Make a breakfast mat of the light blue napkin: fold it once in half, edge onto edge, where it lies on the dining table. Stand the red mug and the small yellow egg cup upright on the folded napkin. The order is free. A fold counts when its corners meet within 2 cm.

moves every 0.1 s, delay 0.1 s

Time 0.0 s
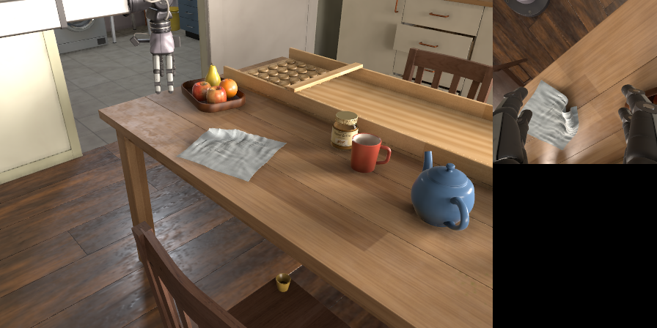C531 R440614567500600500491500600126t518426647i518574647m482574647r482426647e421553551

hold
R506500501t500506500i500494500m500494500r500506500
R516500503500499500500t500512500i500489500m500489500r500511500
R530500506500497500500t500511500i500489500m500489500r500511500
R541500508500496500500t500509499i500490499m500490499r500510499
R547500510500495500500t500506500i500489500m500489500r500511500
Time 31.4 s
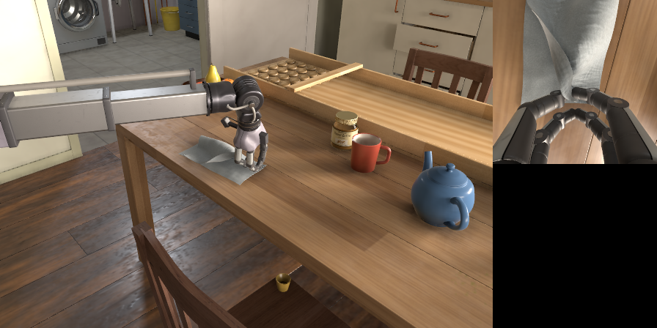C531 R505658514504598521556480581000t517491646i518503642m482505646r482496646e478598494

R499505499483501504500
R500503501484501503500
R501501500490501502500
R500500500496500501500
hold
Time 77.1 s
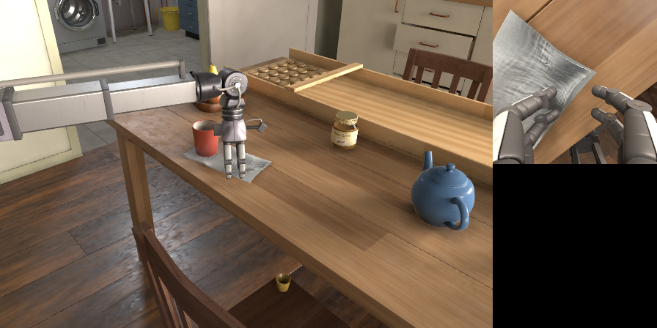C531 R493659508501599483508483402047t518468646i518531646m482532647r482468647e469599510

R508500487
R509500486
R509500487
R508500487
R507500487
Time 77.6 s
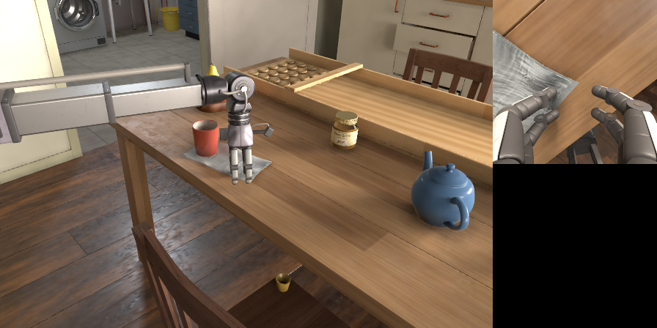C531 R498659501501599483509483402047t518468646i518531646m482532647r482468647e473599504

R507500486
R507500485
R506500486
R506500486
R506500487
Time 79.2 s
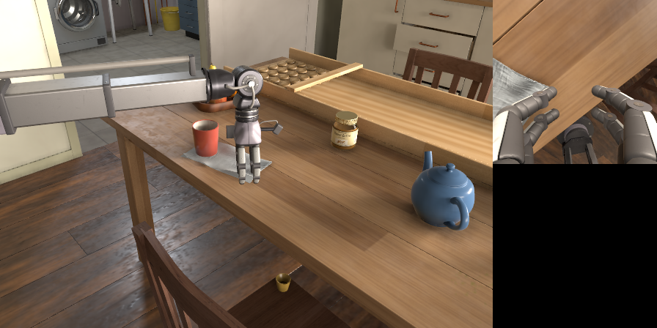C531 R502650492501599483508483402047t518468646i518531646m482532647r482468647e477588496

hold
hold
R492500495502499494500t500497500i500504500m500503500r500497500
R485499490504498488500
R478497487505498484500
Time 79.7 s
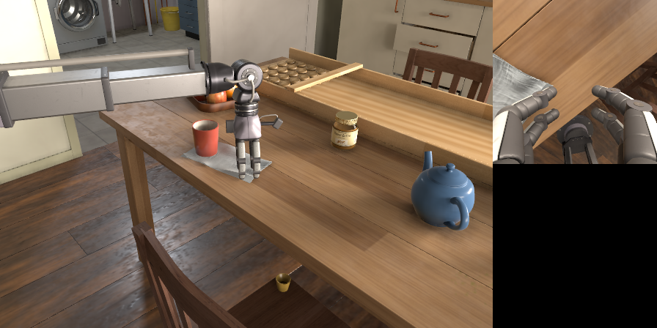C531 R501648491507599484508484402051t518466646i518533646m482533647r482467647e470587492

R478496487505498482500
R479494487505498482500m500501500
R479490486505497482500
R479488486505497482500
R478485486505497483500
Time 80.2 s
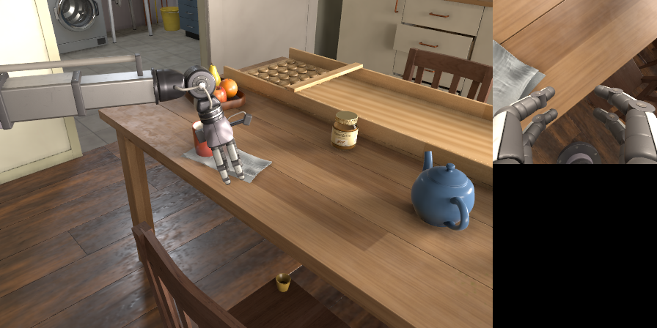C531 R491645484537593494509490401054t518465646i518535646m482535647r482466647e441587480

R479483486505498483500
R479481486505498482500
R479480487504497482500
R479478487504497482500
R479476486504498482500
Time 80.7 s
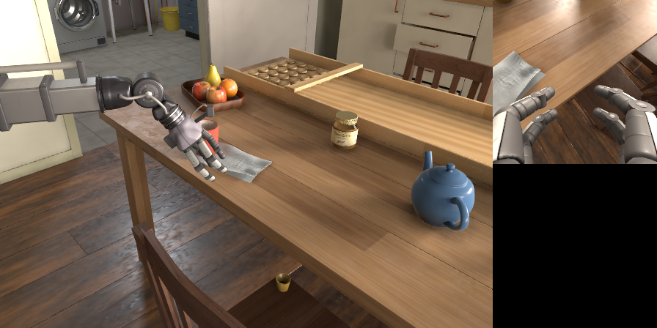C531 R480635478563577504511495401054t518465646i518535646m482535647r482466647e415587469

R479474486505498482500
R480472486505498482500
R480471486504498482500
R483475489503498485500
R487480492502499488500
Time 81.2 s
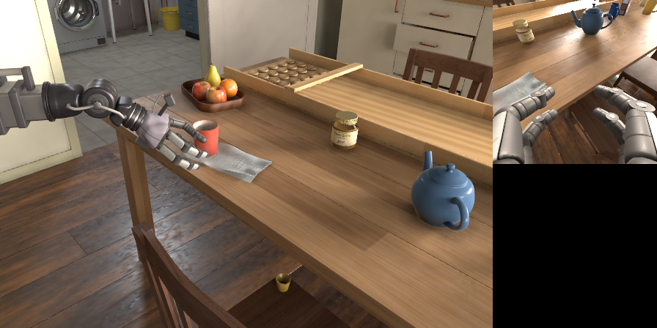C531 R471621471583554511514499401054t518465646i518535646m482535647r482466647e393587459

R494488495501500493500
R498495499501500497500
hold
hold
R500501500
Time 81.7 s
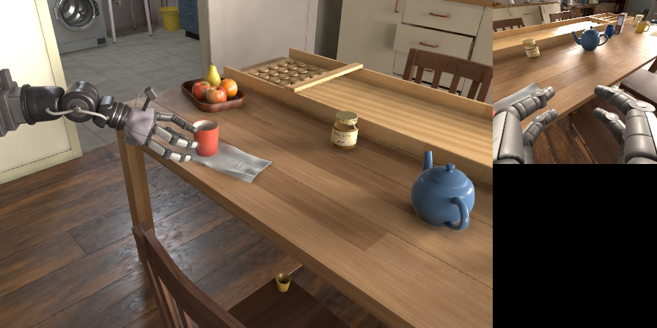C531 R468616469587547513515500401054t518465646i518535646m482535647r482466647e390587458

R500502500
R500505500e500506500
R500509500e500509500
R500513500e500512500
R500516500e500516500
R500519500e500519500
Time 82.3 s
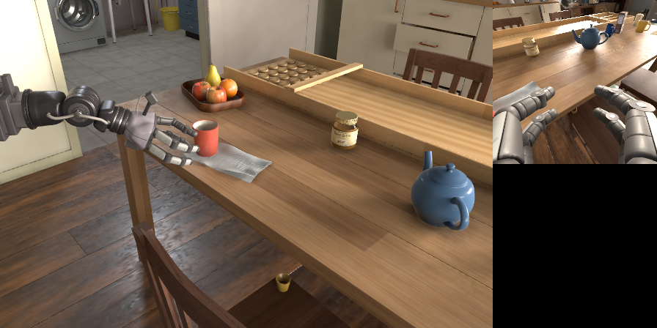C531 R468620469587547513515500401054t518465646i518535646m482535647r482466647e390592457

R500522500e500521500
R500525500e501523500
R500528500e502523500
R500530500e502524500
R500528500e501523500
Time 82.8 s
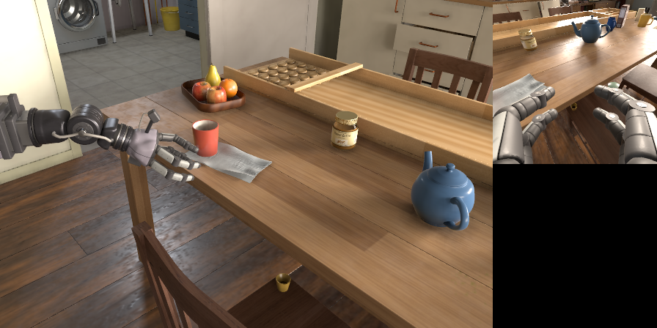C531 R468632469587548513515500401054t518465646i518535646m482535647r482466647e390604458

R500528500e501524500
R500525500e500523500
R500526500e500523500
R500526500e500523500
R500527500e500524500
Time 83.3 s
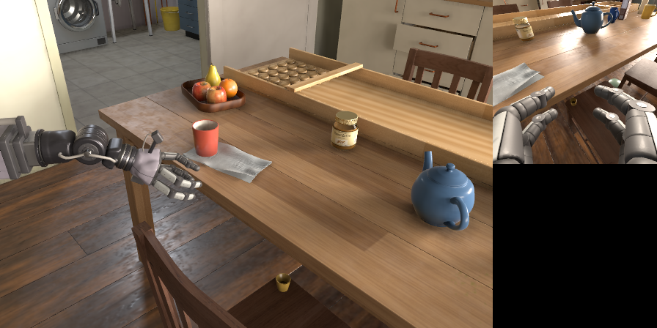C531 R468645469587548513515500401054t518465646i518535646m482535647r482466647e390617458

R500526500e500523500
R500526500e500523500
R500526500e500523500
R500527500e500523500
R500527500e501523500
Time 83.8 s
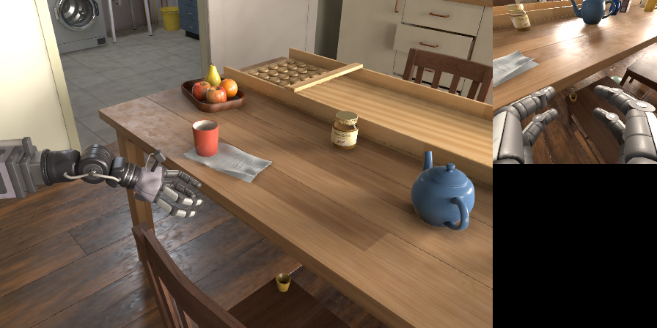C531 R468657469587548513515500401054t518465646i518535646m482535647r482466647e390629458

R500528500e501523500
R500526500e500523500
R500526500e500523500
R500526500e500523500
R500527500e500524500
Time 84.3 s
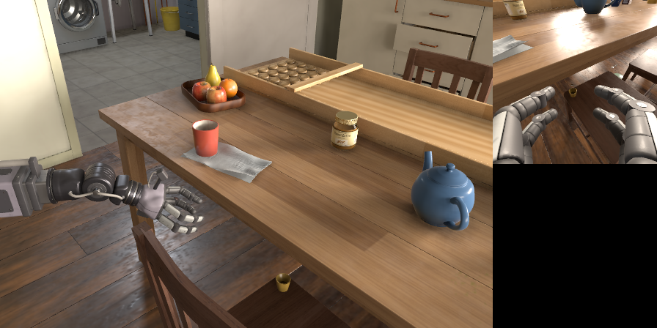C531 R468670469586548513515500401054t518465646i518535646m482535647r482466647e390642458

R500526500e500523500
R500526500e500523500
R500526500e500523500
R500526500e500523500
R500527500e500523500
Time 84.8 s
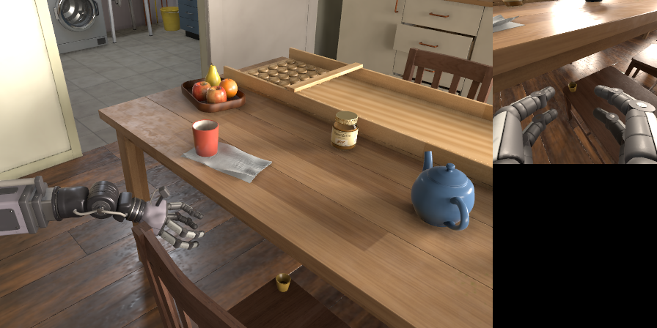C531 R468682469587548513515500401054t518465646i518535646m482535647r482466647e390654458

R500526500e500524500
R500526500e500524500
R500527500e500523500
R500527500e500523500
R500526500e500523500
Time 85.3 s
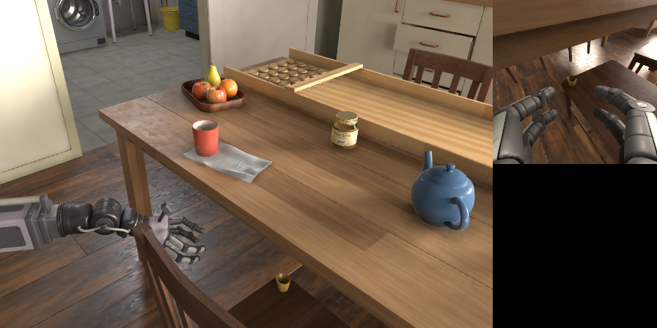C531 R468695469586548513515500401054t518465646i518535646m482535647r482466647e390667458

R500526500e500523500
R500526500e500523500
R500526500e500524500
R500523500e499523500
R500520500e498523500
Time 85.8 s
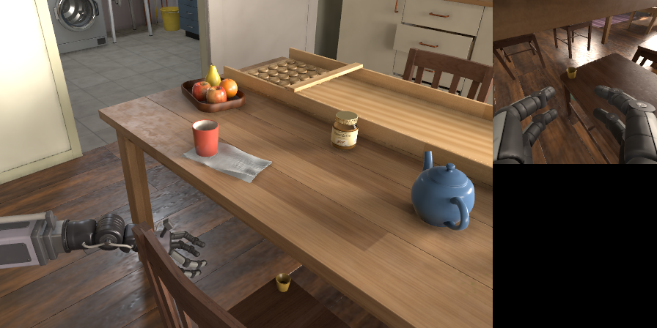C531 R468707469587548513515500401054t518465646i518535646m482535647r482466647e390679457

R500516500e499518500
R500511500e499512500
R500506500e500506500
hold
R500501500
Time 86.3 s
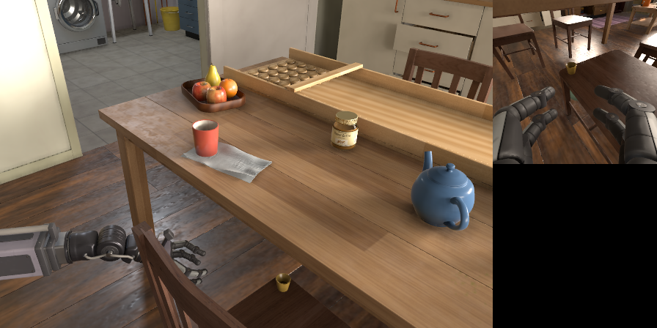C531 R468714469587547513515500401054t518465646i518535646m482535647r482466647e390685457

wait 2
R500502500
R500507500e500507500
R500515500e500515500
R500522500e500521500
R500528500e501524501
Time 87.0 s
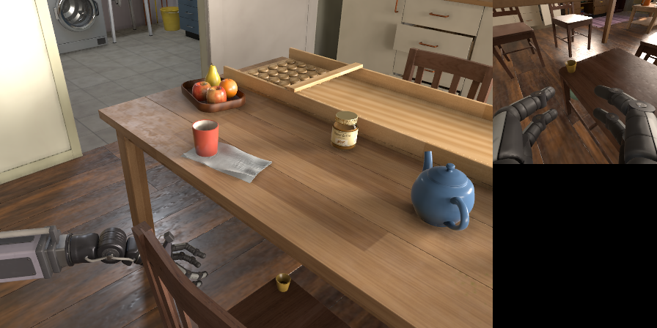C531 R468718469587547513515500401054t518465646i518535646m482535647r482466647e390690457

R500531500e502524501
R500530500e502524501
R500527500e500524500
R500525500e499524500
R500521500e498523500
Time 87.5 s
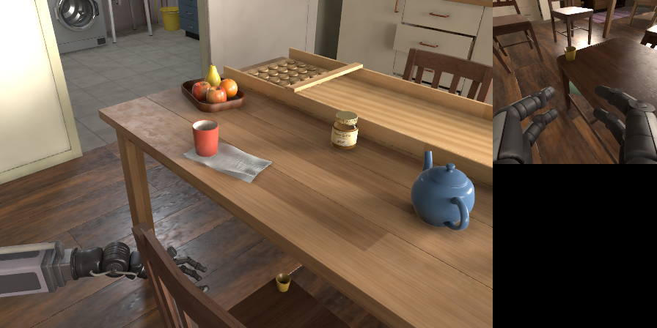C531 R468731469587548513515500401054t518465646i518535646m482535647r482466647e390703458

R500513500e498517500
hold
hold
hold
hold
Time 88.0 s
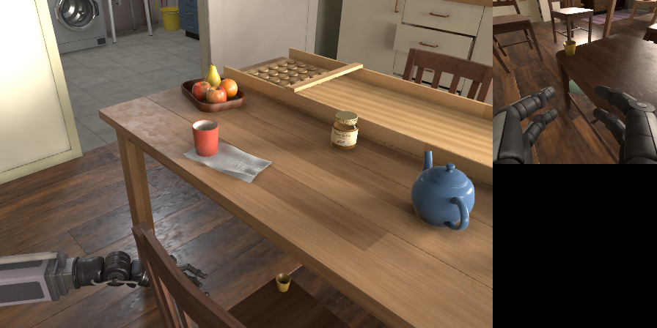C531 R468736469587547513515500401054t518465646i518535646m482535647r482466647e390707457

hold
R512500503
R525500506
R541501509
R550500510
R556500511
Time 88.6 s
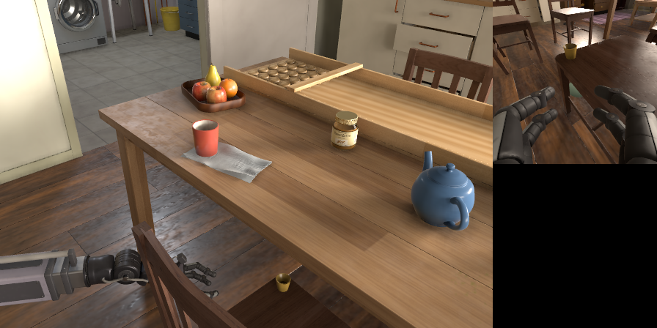C531 R480736472587547513515500401054t518465646i518535646m482535647r482466647e405707461

R556500512
R555500512
R552500511
R543500508
R529499506
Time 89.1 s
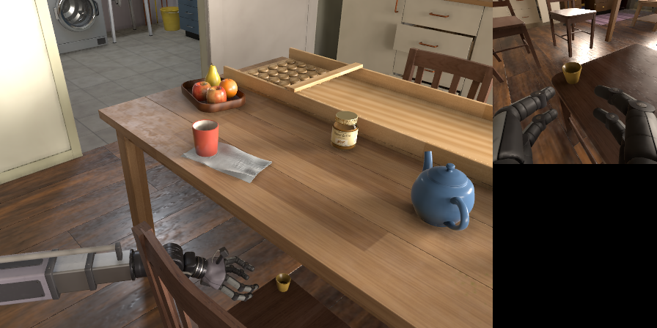C531 R508736478587547513515500401054t518465646i518535646m482535647r482466647e431707466

R515499503
hold
hold
R500500500
R502500500
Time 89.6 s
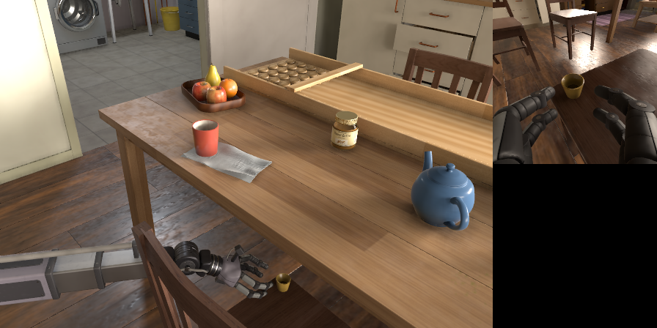C531 R514736479587547513515500401054t518465646i518535646m482535647r482466647e435707467

R510500502
R519500504
R526500506
R528500506
R526500505
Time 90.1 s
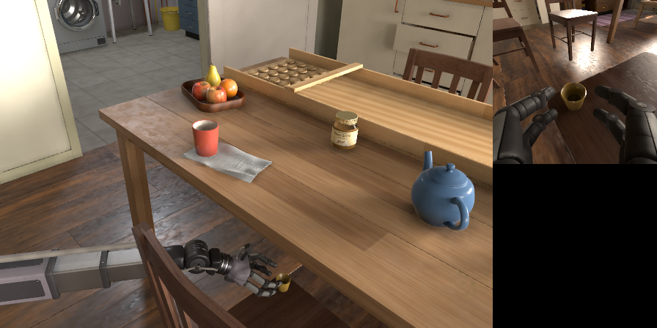C531 R523736481587547513515500401054t518465646i518535646m482535647r482466647e445707469

R523500505
R513500503
R505500501
hold
hold
Rt500503500i500498500m500497500r500503500
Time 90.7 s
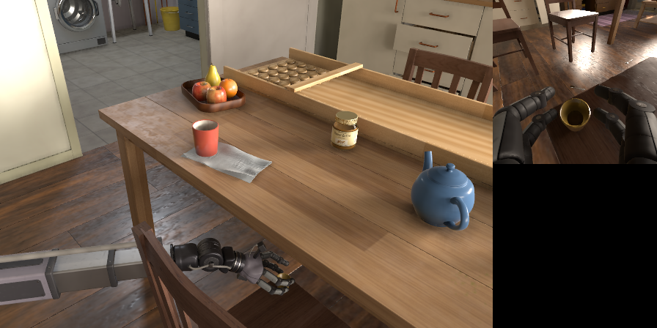C531 R529736482587547513515500401054t518465646i518535646m482535647r482466647e451707470

Rt500508500i500492500m500492500r500509500
Rt500512500i500488500m500488500r500512500
Rt500512500i500488500m500488500r500513500
Rt500512500i500488500
Rt500502500i500495500m500497499r500503499
Rt500500499i500498499m500492498r500508497
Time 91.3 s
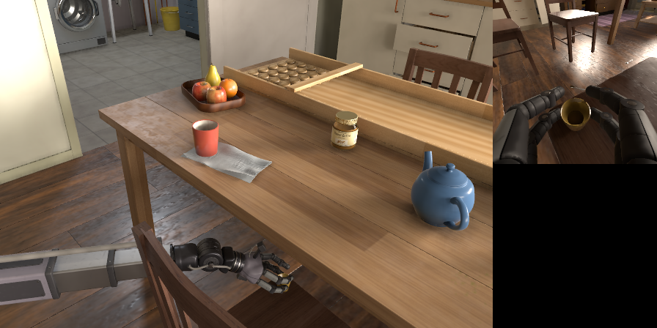C531 R529736482587547513515500401022t518482647i518520647m482527648r482474648e451707470

Rt500503498i500494497m500486496r500515495
Rt500508496i500489495m500480493r500520493
Rt500507497i500490496
Rm500481494
Rt500501500i500498500
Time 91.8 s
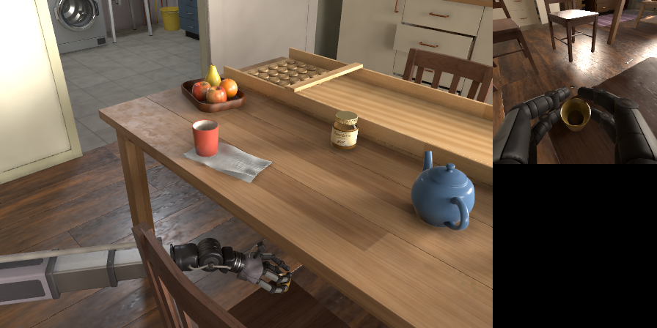C531 R529736482587547513515500401005t518488643i518509642m482526647r482475647e451707470

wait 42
R500499500
R500495500e500495500
R500490500e500490500
R500488500e500488500
hold
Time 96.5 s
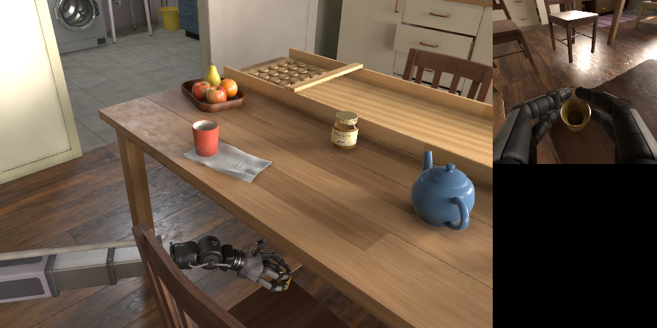C531 R529733482587547513515500401004t518488643i518508642m482526647r482475647e451704470

hold
hold
hold
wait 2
R490500498
R479500496
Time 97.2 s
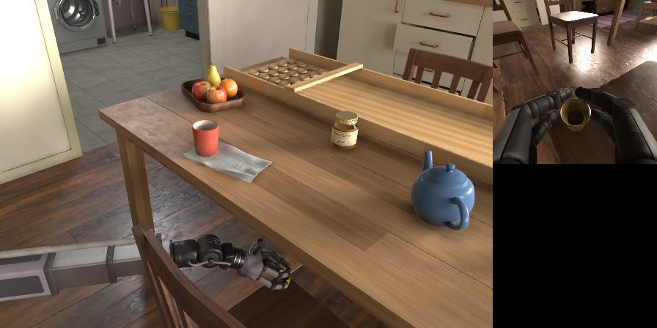C531 R528732482587547513515500401004t518488643i518508642m482526647r482475647e450703470

R466500493
R459500491
R451500489
R448500489
R444500488
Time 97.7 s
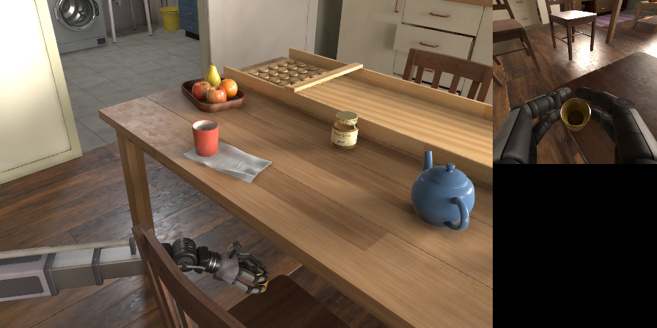C531 R506732477587547513515500401004t518488643i518508642m482526647r482475647e428703465

R444500489
R444500489
R446500489
R451501489
R458501491
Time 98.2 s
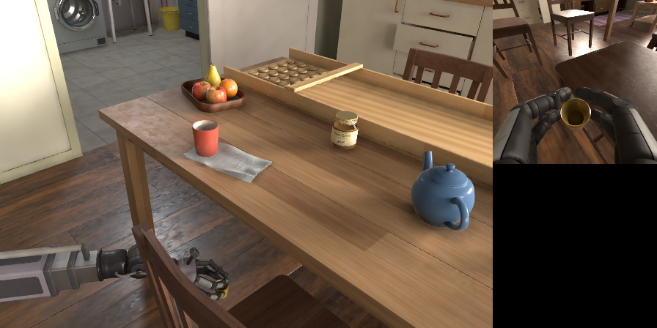C531 R479732472587547513515500401004t518488643i518508642m482526647r482475647e400703460

R467501493
R478500496
R488500498
hold
hold
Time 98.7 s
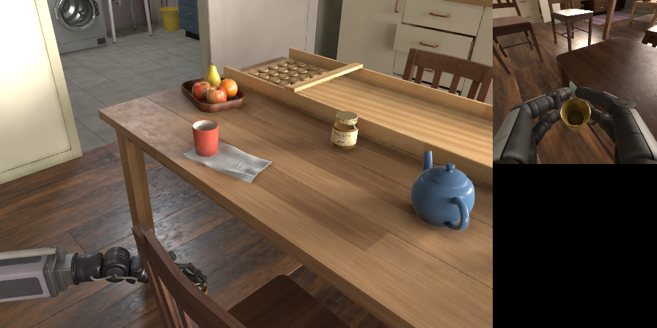C531 R468732469587547513515500401004t518488643i518508642m482526647r482475647e390703458

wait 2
R500498500
R500495500
R500491500e500491500
R500487500e500487500
R500483500e500483500
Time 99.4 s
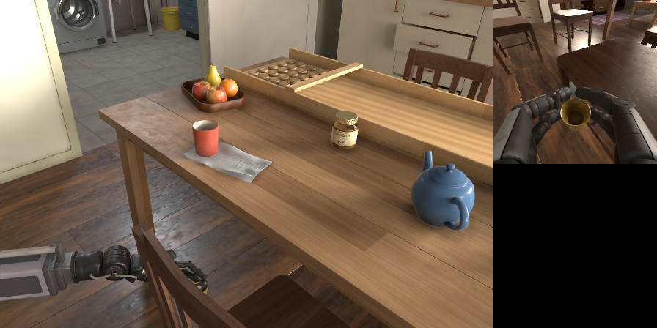C531 R468730469587547513515500401004t518488643i518508642m482526647r482475647e390700458

R500480500e500480500
R500476500e499479500
R500473500e498477500
R500469500e498476499
R500471500e498476499
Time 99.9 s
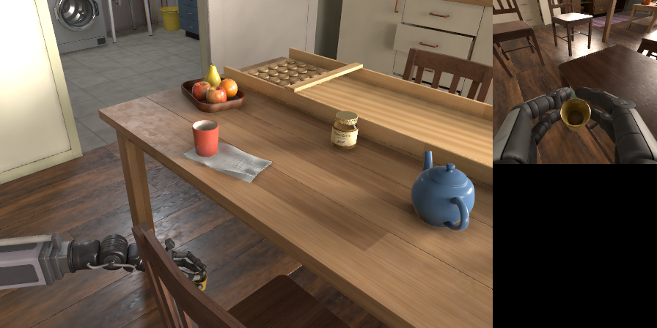C531 R468718469588546513515500401004t518488643i518508642m482526647r482475647e390689458

R500473500e499477500
R500475500e500477500
R500474500e499477500
R500473500e499476500
R500473500e499476500
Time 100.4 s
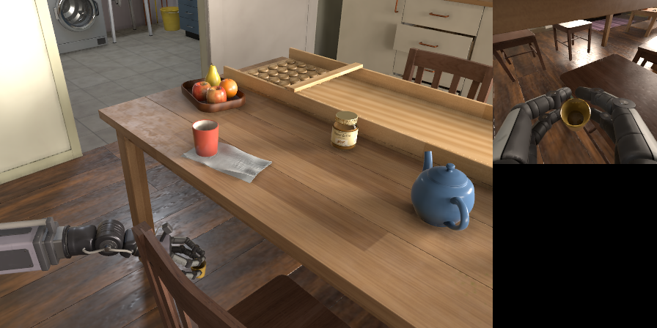C531 R468705469588545513515500401004t518488643i518508642m482526647r482475647e389676458

R500474500e500477500
R500474500e500477500
R500473500e499476500
R500473500e499477500
R500474500e499477500
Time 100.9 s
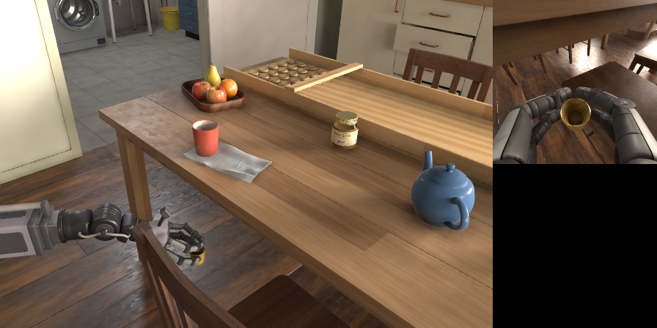C531 R468693469588545513515500401004t518488643i518508642m482526647r482475647e389664458

R500474500e499477500
R500473500e499477500
R500473500e499477500
R500475500e500477500
R500473500e499476500
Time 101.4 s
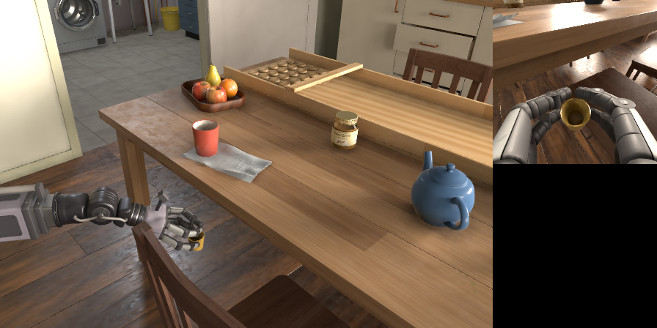C531 R468680469588545513515500401004t518488643i518508642m482526647r482475647e389651458

R500473500e499477500
R500474500e499477500
R500475500e500477500
R500474500e499477500
R500473500e499476500
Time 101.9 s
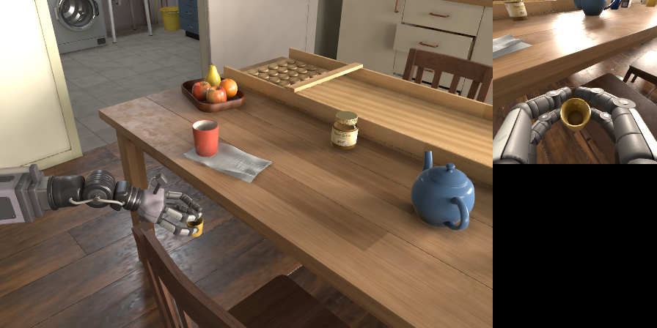C531 R468668469588546513515500401004t518488643i518508642m482526647r482475647e390639458

R500474500e499477500
R500473500e499477500
R500473500e499477500
R500474500e499477500
R500474500e500477500
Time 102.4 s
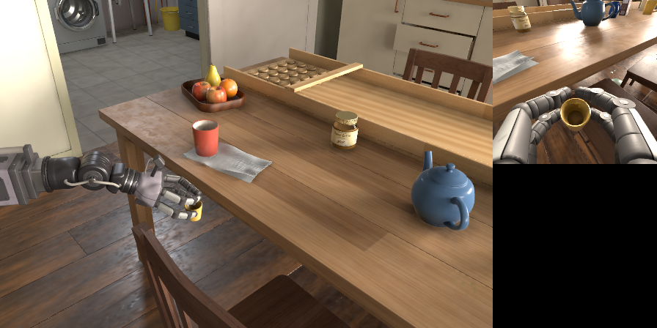C531 R468655469588545513515500401004t518488643i518508642m482526647r482475647e389626458

R500475500e500476500
R500478500e501477500
R500482500e501479500
R500487500e501485500
R500492500e500491500
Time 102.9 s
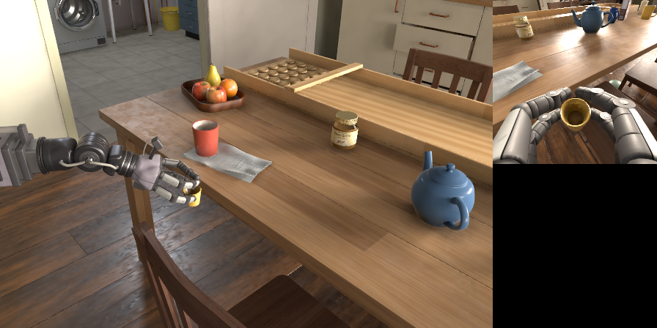C531 R468645469587547513515500401004t518488643i518508642m482526647r482475647e390615458

R500496500e500496500
hold
hold
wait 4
R505500507500499500500
R511500516500498500500
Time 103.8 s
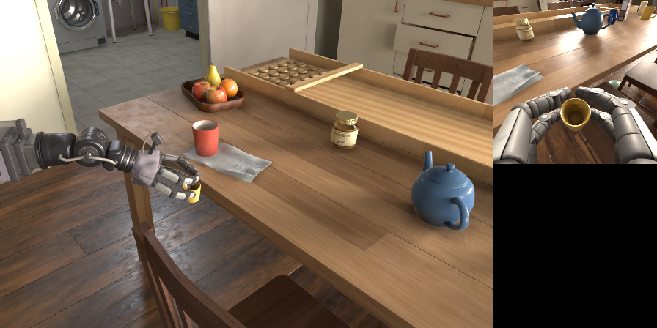C531 R468643470587547513515500401004t518488643i518508642m482526647r482475647e391614458

R519500526500497500500
R524500533500496500500
R529500540500495500500
R531500543500494500500
R532500544500494500500
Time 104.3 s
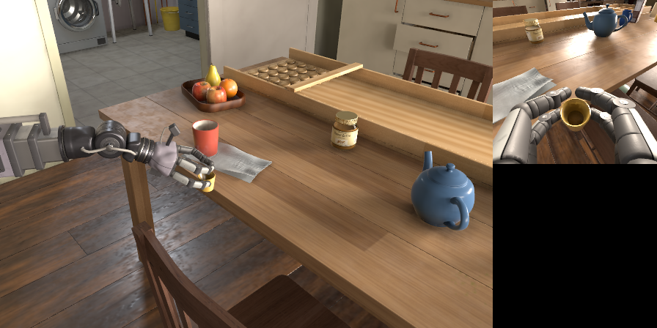C531 R480643486586547519521500402004t518488643i518508642m482526647r482475647e404614470

R532500544500494500500
R532499546500494500500
R531499544500494500500
R528499539500495500500
R525500534500496500500
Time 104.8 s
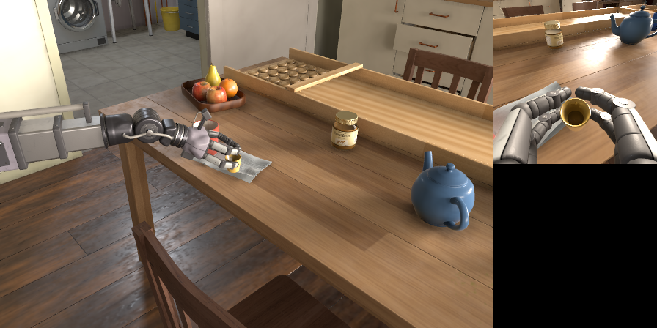C531 R496643508584547527531500405004t518488643i518508642m482526647r482475647e422614485

R518500525500497500500
R512499518500497500500
R506499510
hold
hold
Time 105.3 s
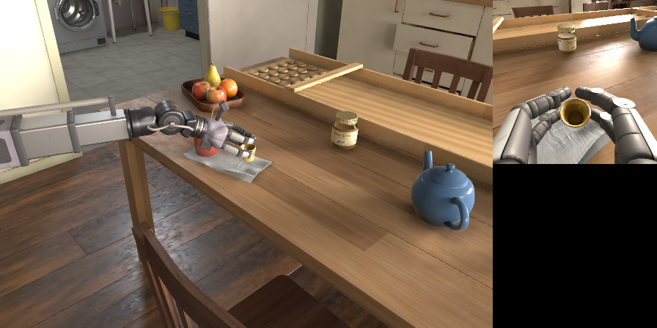C531 R503643519583547531535499406004t518488643i518508642m482526647r482475647e429614491

hold
hold
R500500500
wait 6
R500505500e500505500
R500513500e500513500
R500520500e500520500
R500520500e500521500
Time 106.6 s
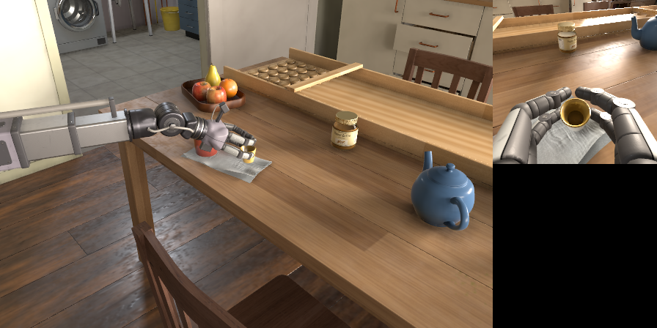C531 R503646519583547531535499406004t518488643i518508642m482526647r482475647e429619491

R500516500e500516500
hold
hold
hold
hold
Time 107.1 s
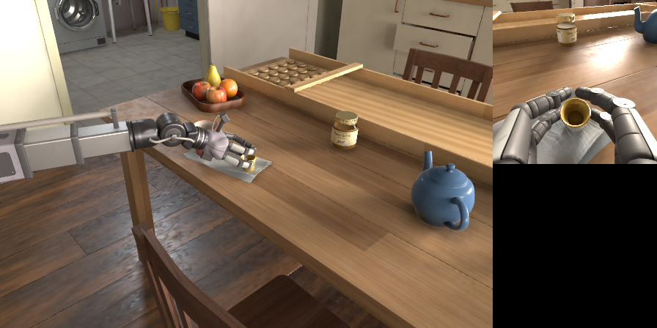C531 R503651519583547531535499406004t518488643i518508642m482526647r482475647e429623491

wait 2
R499500497
R498500495
R497500494
R497500495
R498500496
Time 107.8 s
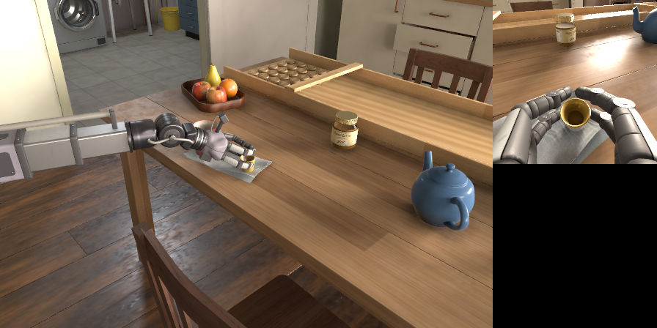C531 R502651517583547531535499406004t518488643i518508642m482526647r482475647e428623489

hold
hold
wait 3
R500500497
R500500494
R500500492
